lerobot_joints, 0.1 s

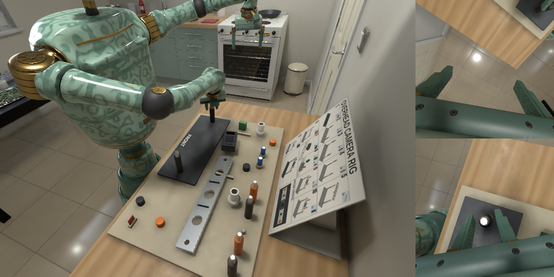R joints 78 -13 -96 69 -106 70 -61, 340 226 108, -24 42 -88, 87 50 0, 36. L joints 113 71 -94 95 143 -133 3, 435 452 323, -1 7 -100, -94 -35 -1, 110. Torso joints 394. Base. Camera 677 -558 632, -33 69 -64, 92 38 -5
{"right_j1.pos": 77.6, "right_j2.pos": -13.1, "right_j3.pos": -95.5, "right_j4.pos": 69.3, "right_j5.pos": -105.7, "right_j6.pos": 70.5, "right_j7.pos": -61.3, "right_grip.pos": 33, "left_j1.pos": 113.3, "left_j2.pos": 71.3, "left_j3.pos": -94.2, "left_j4.pos": 95.2, "left_j5.pos": 143.1, "left_j6.pos": -133.1, "left_j7.pos": 3.4, "left_grip.pos": 100, "t1.pos": 393.9, "forward.pos": 0.0, "left.pos": 0.0, "turn_left.pos": 0.0}

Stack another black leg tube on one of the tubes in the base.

{"right_j1.pos": 80.1, "right_j2.pos": -10.5, "right_j3.pos": -94.5, "right_j4.pos": 73.5, "right_j5.pos": -105.8, "right_j6.pos": 71.5, "right_j7.pos": -58.2, "right_grip.pos": 33, "left_j1.pos": 113.3, "left_j2.pos": 71.2, "left_j3.pos": -94.2, "left_j4.pos": 95.2, "left_j5.pos": 143.1, "left_j6.pos": -133.1, "left_j7.pos": 3.5, "left_grip.pos": 100, "t1.pos": 393.9, "forward.pos": -0.1, "left.pos": -0.1, "turn_left.pos": 0.0}
